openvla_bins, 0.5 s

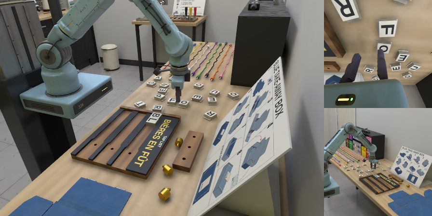R 69 -57 931, 4 87 49, 16 -49 86, 42. Base. Camera 473, -4 -87 -49

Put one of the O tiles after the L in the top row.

147 126 151 130 176 155 148 128 128 128
